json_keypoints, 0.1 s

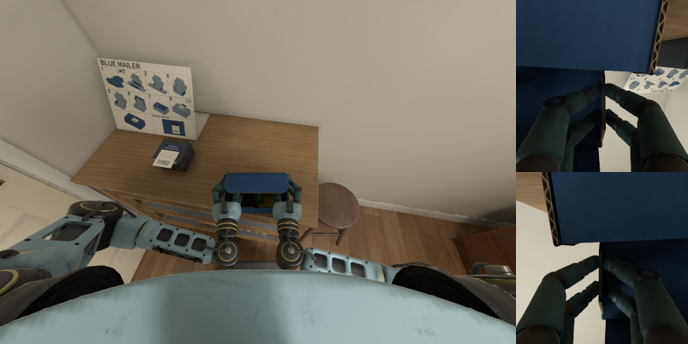R 391 -93 916, 99 -7 -13, 7 100 5, 0, tips 19 -8 130, 19 5 130, -19 6 130, -19 -7 131. L 390 100 916, 99 9 -13, -9 99 -6, 0, tips 19 8 131, 19 -5 130, -19 -6 130, -19 7 130. Base. Head 0 58. Camera 121 0 1426, 53 0 -85, 0 -100 0
{"right": {"points": [272.3, -85.2, 931.9, 390.3, -103.0, 915.6, 391.7, -83.1, 916.5], "thumb": [18.7, -7.6, 130.1], "index": [18.6, 5.3, 130.5], "middle": [-18.6, 6.2, 130.0], "ring": [-18.6, -6.7, 130.6]}, "left": {"points": [271.7, 89.8, 931.7, 389.3, 110.0, 915.2, 391.2, 90.1, 916.3], "thumb": [18.6, 7.7, 130.8], "index": [18.6, -5.2, 129.9], "middle": [-18.6, -5.9, 129.7], "ring": [-18.6, 6.9, 130.3]}, "base": [0.0, 0.0, 0.000], "head": [0.000, 1.012]}

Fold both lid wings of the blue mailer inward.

{"right": {"points": [262.3, -89.8, 896.2, 381.9, -103.2, 901.0, 382.4, -83.2, 901.7], "thumb": [18.8, 9.3, 121.1], "index": [18.6, -19.8, 114.5], "middle": [-18.6, -18.9, 114.2], "ring": [-18.6, 19.5, 113.8]}, "left": {"points": [261.0, 95.0, 896.5, 380.2, 111.4, 901.2, 381.2, 91.4, 901.9], "thumb": [18.6, -9.2, 122.7], "index": [18.6, 18.8, 113.9], "middle": [-18.6, 21.2, 111.4], "ring": [-18.6, -16.9, 116.1]}}
